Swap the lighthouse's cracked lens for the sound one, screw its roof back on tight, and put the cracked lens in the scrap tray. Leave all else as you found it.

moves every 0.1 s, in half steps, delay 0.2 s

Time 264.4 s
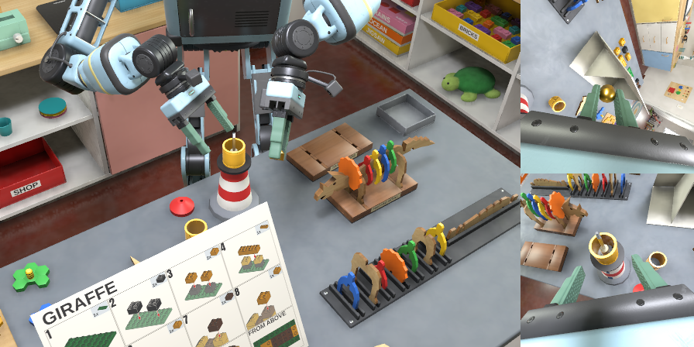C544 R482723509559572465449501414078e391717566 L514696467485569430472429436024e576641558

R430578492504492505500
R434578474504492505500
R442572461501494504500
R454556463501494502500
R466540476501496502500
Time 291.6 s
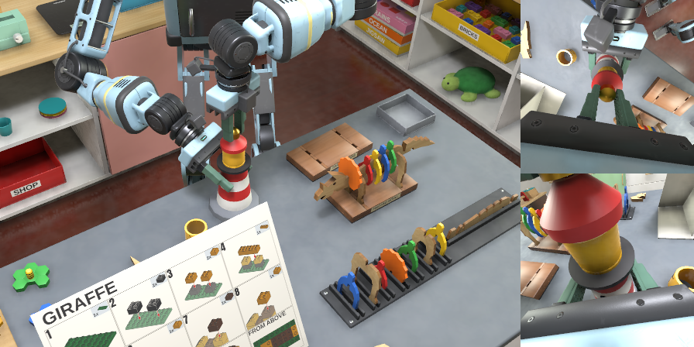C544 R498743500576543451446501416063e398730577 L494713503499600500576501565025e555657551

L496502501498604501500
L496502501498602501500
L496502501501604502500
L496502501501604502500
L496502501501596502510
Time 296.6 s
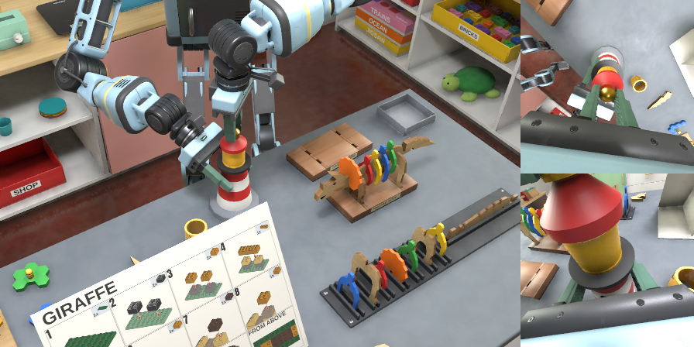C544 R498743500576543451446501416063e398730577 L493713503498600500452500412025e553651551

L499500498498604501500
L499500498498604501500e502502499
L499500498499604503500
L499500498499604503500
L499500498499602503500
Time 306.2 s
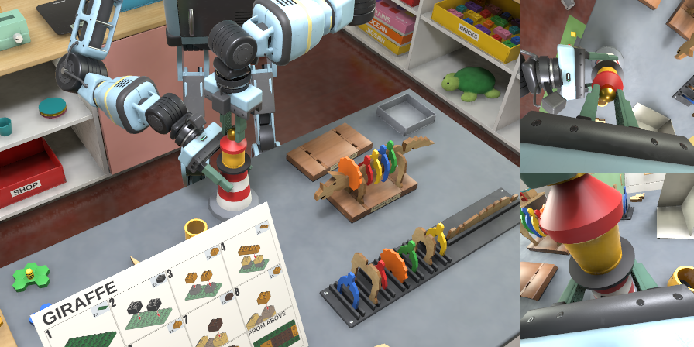C544 R498743499576543450445501417063e398730577 L493713503499600500575501434025e555660550

hold
hold
hold
hold
hold
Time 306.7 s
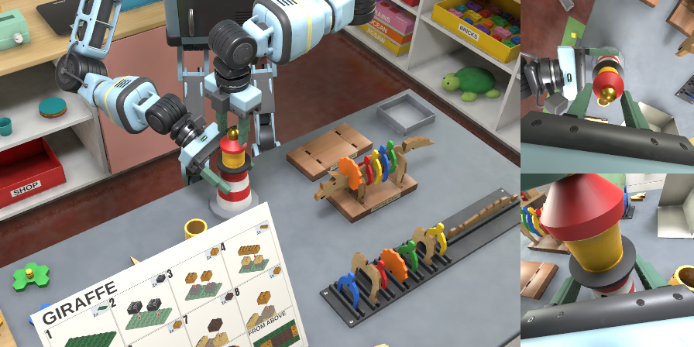C544 R498743500576543451445501416080e398730577 L493713503498600500574502433050e555660551

R484490510 L500476500500494500500
R465480521500500500490 L499452498498488501500
R443478526503500501500 L495440487491486503500
R428482525503502503500 L493444473483486506500e504464505
R416492514507504508500 L492464458476488510500e510476503
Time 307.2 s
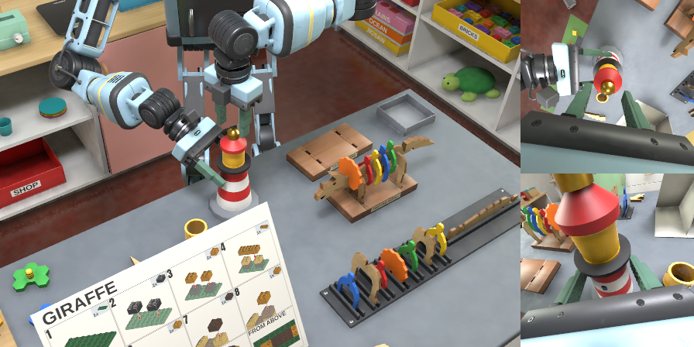C544 R491740503576543451446501416070e391729580 L493705502497600497579501438050e555656551

R409504499511504513500 L491484450470494512500e518492502
R408518483512506517500 L490496446468496513500e520502502
R416520465513508519500 L488492445467498514500
R448524442516508522500 L488492447467498514500
R485522420516508522500 L490492446467496514500
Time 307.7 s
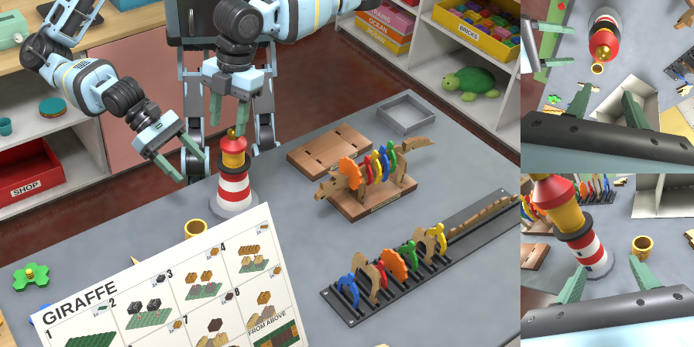C544 R467742501567557452441501419070e376720582 L490699489487595470583494444050e558653551

R516520416515508518500 L490492446467496515500
R530518420512506515500 L491492448467498515500
R527512438508506512500 L489490451467498514500
R520508459505504509500 L489490455468498513500
R510504480502502506500 L490492465474498509500
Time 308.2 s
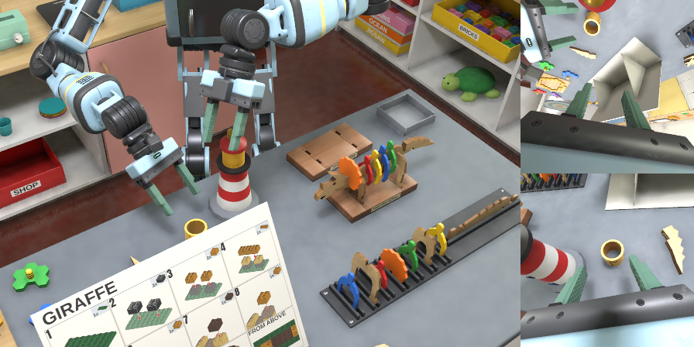C544 R470746481554572457436502423070e391716565 L487697474477579443586489450050e562655552

L493494475481498506500
L497496486
hold
hold
hold
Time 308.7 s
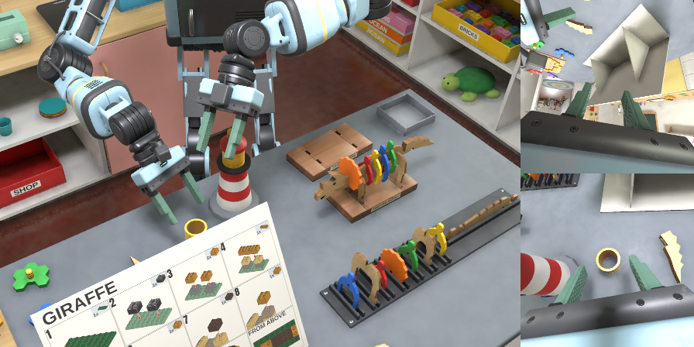C544 R471747478552574457435501424070e394716562 L486695468474568432587487453050e562657551

R508520493
R516540486
R523554481
R523556480
R518546485
R513530489
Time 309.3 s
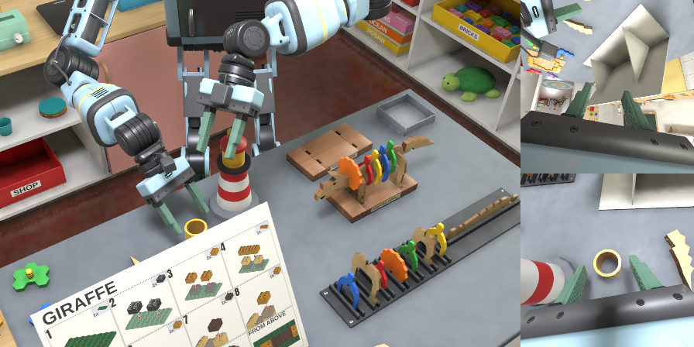C544 R475756475552574457435501424070e401718561 L486695468474568432587487453050e563657551

R506516494
hold
hold
R499498503500500500473
hold
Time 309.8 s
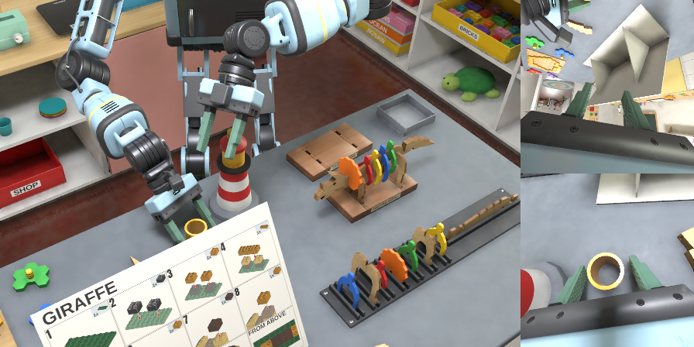C544 R477762473552574457435501424070e405719561 L486695468474568432587487453050e562657551

R500500500
hold
hold
hold
R499476503500500500493
R496454512
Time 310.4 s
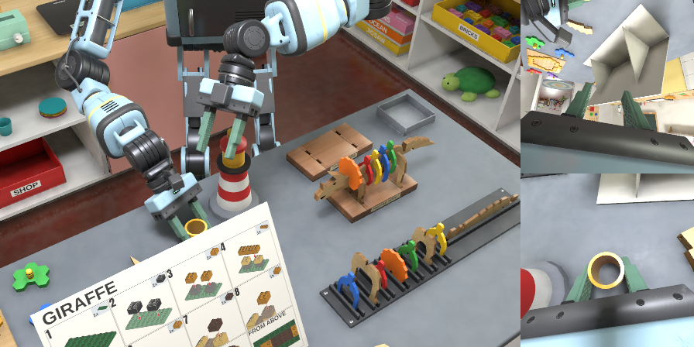C544 R477761473552574457435501424046e404719561 L486695468474568432587487453050e563657551

R488446540500498500500 L500500500
R483456574500494500500
R477470593500492500500
R474480602501492497500
R475484606501492497500
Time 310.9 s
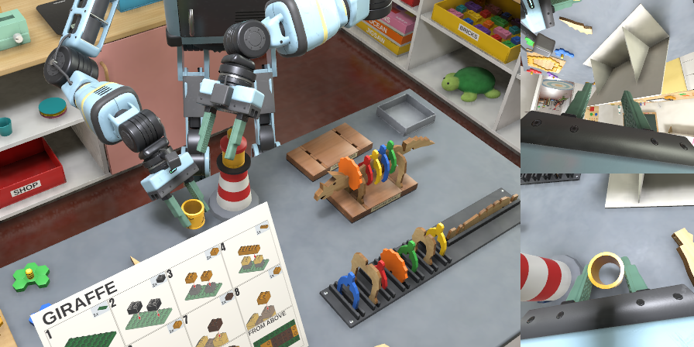C544 R474751484553574458437500422046e392718566 L486695468474568432587487453050e562657551

R481486606500490500500
R495484608500490500500
R511482606502490499500
R537480597502490499500
R562482582502488499500
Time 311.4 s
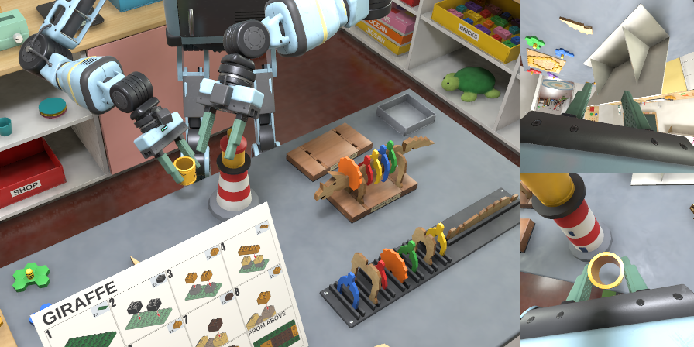C544 R470746513556573462443500418046e376719580 L486695468474568432587487453050e563657551

R585482562500488500500
R597482543500490500500
R603484530500492500500
R605486523499492498500
R604486519499492498500
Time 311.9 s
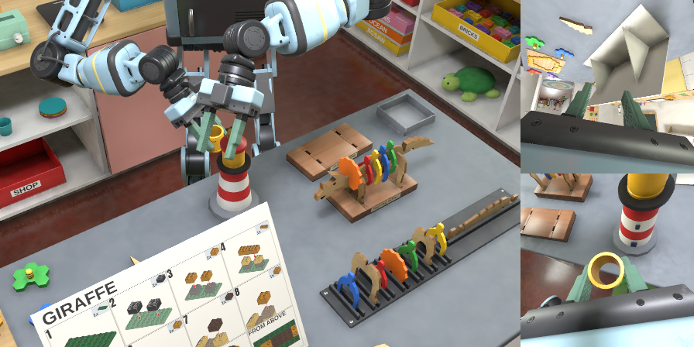C544 R490741531560574468452501413046e392726576 L486695468474568432587487453050e562657551

R597486518500494500500
R579488515500494500500
R554492511
R527496505
hold
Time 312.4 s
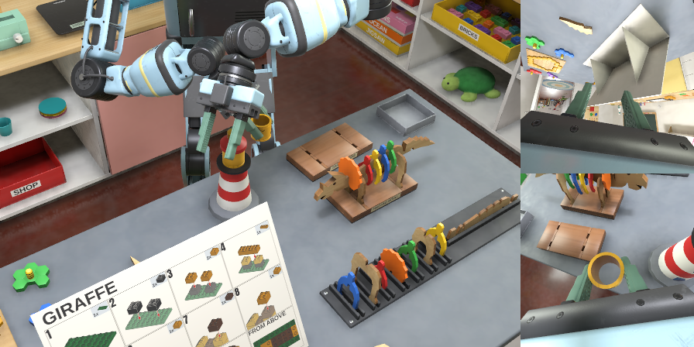C544 R515738536562573471457501410046e413729569 L486695468474568432587487453050e562657551

R500500500
hold
hold
B500501507
B499502518
B499503532
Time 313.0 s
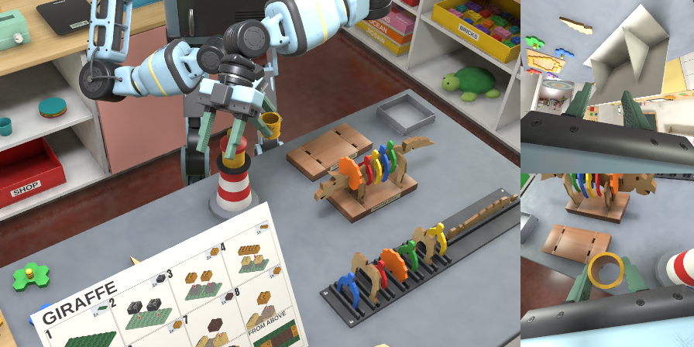C544 R517738536562573472457501410046e415729569 L486695468474568432587487453050e563657552

B499504543
B498504554
B498505562
B498506569
B498507573
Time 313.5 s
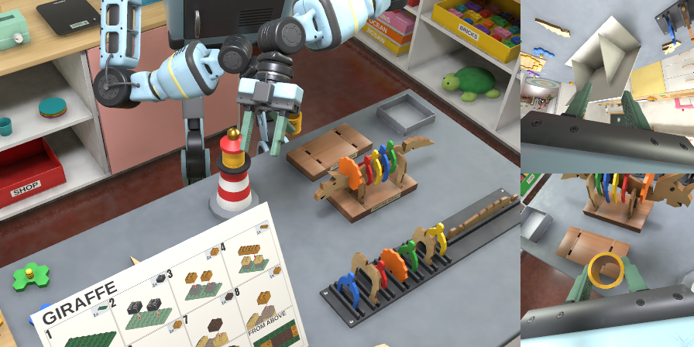C544 R535738543566573481472501404046e431729559 L515695471485568429593487467050e580657568

B497507575
B497506574
B498506572
B498505566
B498505558
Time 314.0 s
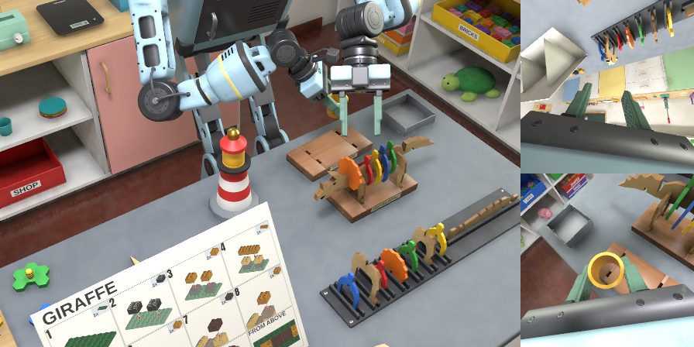C544 R564738563568573500499501400046e460729549 L564695488505568427599487494050e600657599

B499504549
B499504539
B499502526
B499501513
hold
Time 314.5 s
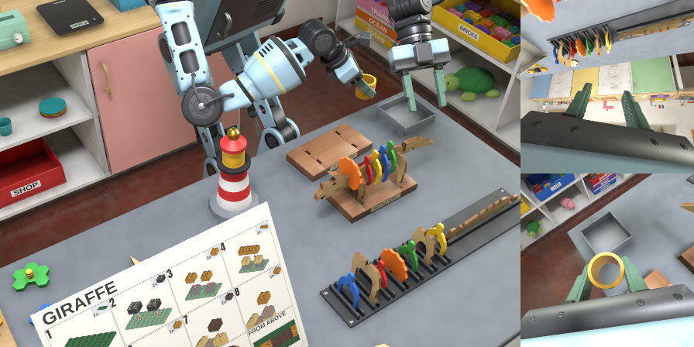C544 R580738580567573513519501402046e478729547 L595695507519568429598487513050e608657620

hold
hold
hold
hold
R502500499
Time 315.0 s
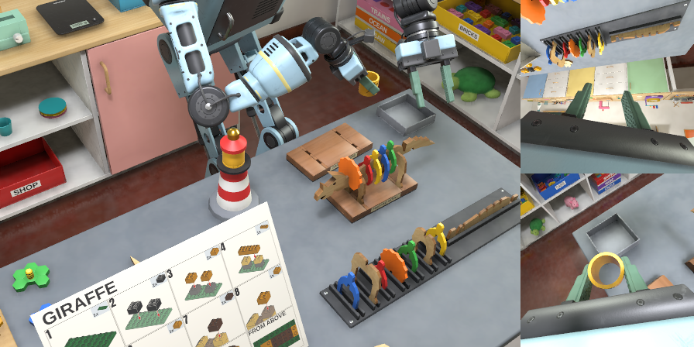C544 R581738582567573514520501402046e479729547 L596695508520568430598487514050e608657621

R518502496500496500500
R535504492500492500500
R551508489500486500500
R559508488500484500500
R551506489500488500500
R536504494499492498500
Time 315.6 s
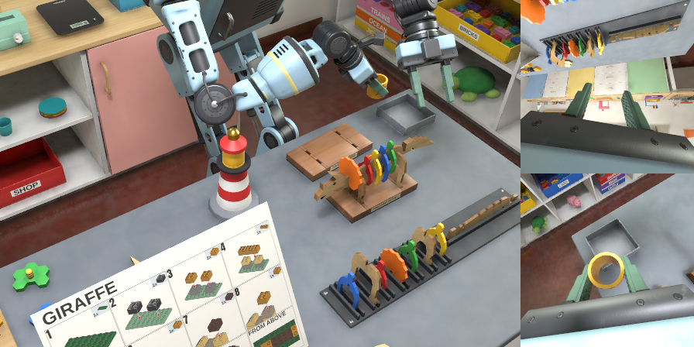C544 R589739580565573519527501404046e486726546 L596695508520568430598487514050e608657621

R520502497
R506502498500498500500
hold
hold
hold
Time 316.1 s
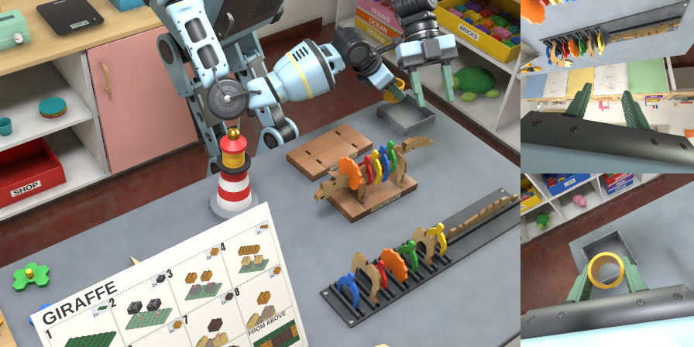C544 R596740578564573523533501406046e490724546 L596695508520568430598487514050e608657621

hold
R515508507
R533518516
R550528521
R555536524
R543550519
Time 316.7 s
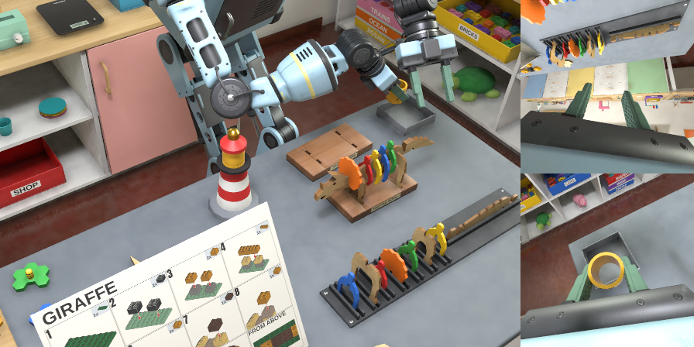C544 R601743581564573523533501406046e495724550 L596695508520568430598487514050e608657621

R525560511
R510558503
R501550502
R498540501
R500526500
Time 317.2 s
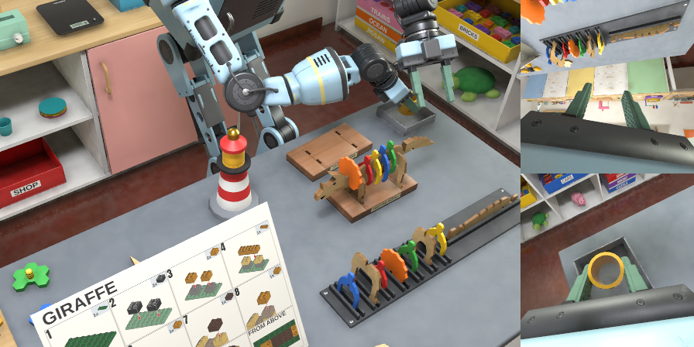C544 R609756584564573523533501406046e498726556 L596695508520568430598487514050e608657621

R500512500
hold
hold
R497504499501500502507
R497502499501500502514
hold
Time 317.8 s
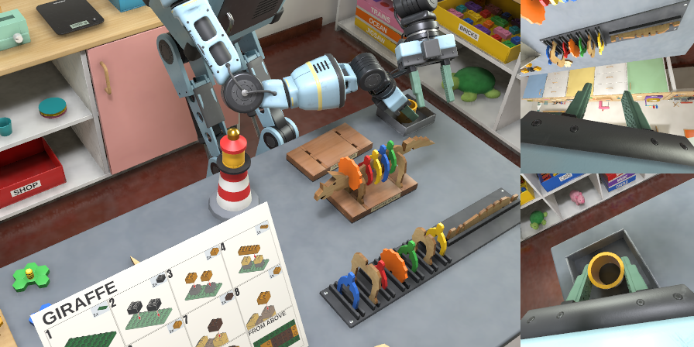C544 R609760584564573523533501406046e498726556 L596695508520568430598487514050e608657621

hold
hold
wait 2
R488478496
R472456493
R455436492500502500500
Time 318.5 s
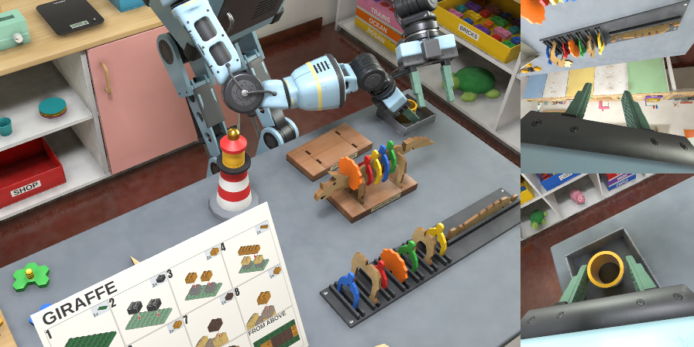C544 R608760584564573523533501406060e497726555 L597695508520568430598487514050e608657621

R441428495499504503500
R429426501498506505500
R422430508498508507500
R420434513497508510500
R420440515497508510500
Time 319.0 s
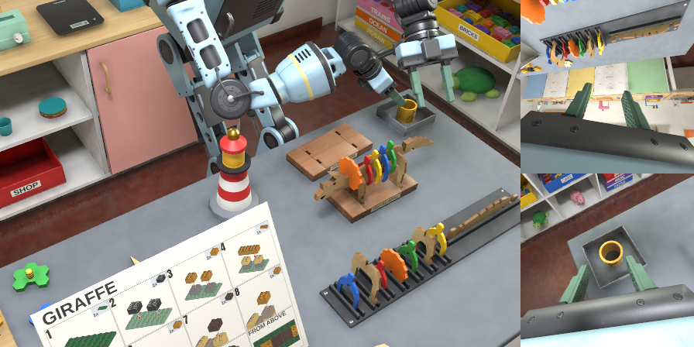C544 R593742583563575520529500404060e488726547 L596695508520568430598487514050e608657621

R436450511498508507500
R455466509498506505500
R477482506
hold
hold
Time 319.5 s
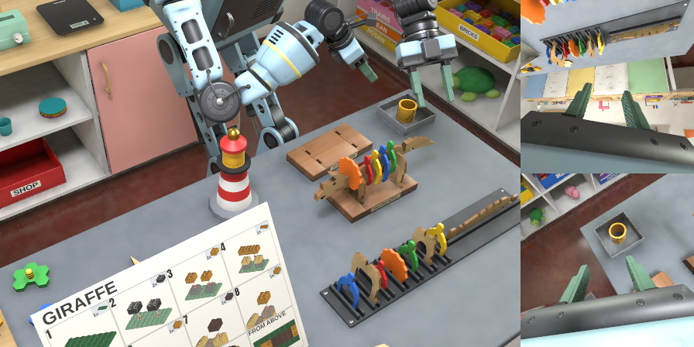C544 R576729586560579514523500403060e486725544 L596695508520568430598487514050e608657621

hold
hold
hold
hold
hold
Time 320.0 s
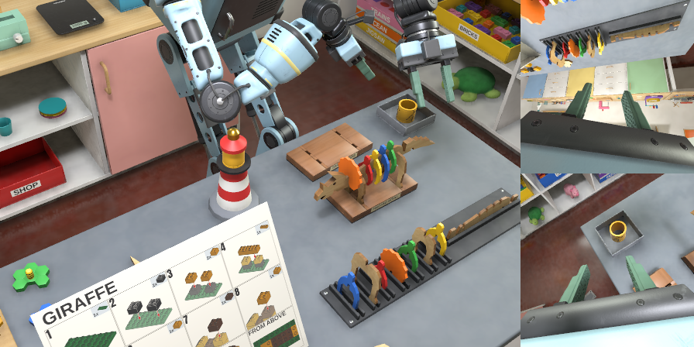C544 R576729586560579514523500403060e486725544 L596695508520568430598487514050e608657621

hold
hold
hold
hold
hold
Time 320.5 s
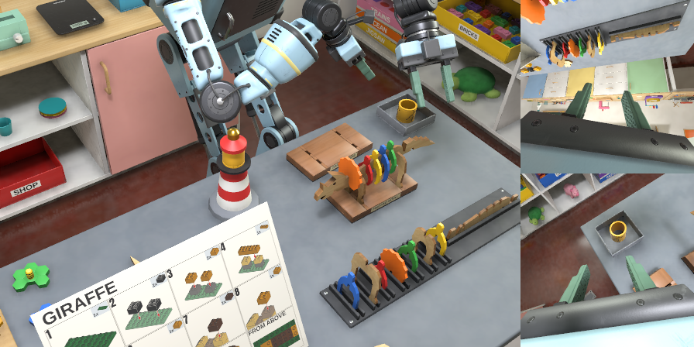C544 R576729586560579514523500403060e486725544 L596695508520568430598487514050e608657621

done
